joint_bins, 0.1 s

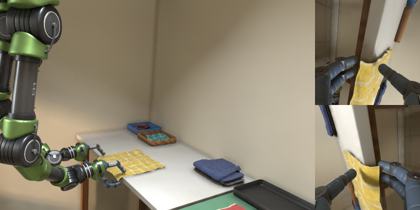R joints -42 -19 76 -130 -64 -37, 444 -107 799, 90 0 -44, -44 9 -89, 38, tips 0 -28 145, 12 27 146, -12 27 146. L joints -39 -20 77 -132 -62 -34, 443 122 798, 90 0 -44, 44 10 89, 37, tips 0 28 146, 12 -26 147, -12 -26 147. Torso joints 678. Base. Camera -96 -1167 1376, 55 81 -20, 83 -55 6

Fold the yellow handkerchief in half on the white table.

127 127 129 129 128 127 60 128 129 128 128 126 128 128 126 128 127 127 129 129 128 127 56 128 127 128 128 129 128 128 129 128 128 128 128 128
